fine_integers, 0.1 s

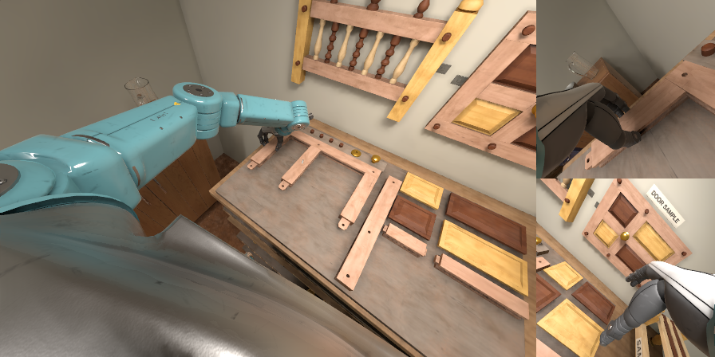R 471 -423 286, 21 -2 -98, 97 -10 21, 96, tips 15 -12 123, 21 106 124, 4 106 125. L 576 284 44, 0 -1 -100, -17 -99 0, 39, tips 15 -20 124, 21 -74 125, 4 -74 125. Base. Head 30 55. Camera 107 36 567, 50 28 -82, 49 -87 0
47070,-42288,28638,22074,19969,2115,9600,1505,-1203,12307,2121,10566,12424,405,10634,12532,57598,28406,4445,31252,-2645,35,3886,1511,-2000,12432,2059,-7362,12537,353,-7410,12515,0,0,0,5153,9611

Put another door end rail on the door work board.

47076,-42289,28638,22074,19973,2122,9600,1500,-1198,12309,2123,10560,12426,403,10630,12534,57963,28380,4445,31253,-2662,93,2420,1730,-5205,11432,1998,-5266,12017,388,-6309,12215,-11,-6,-1,5149,9609
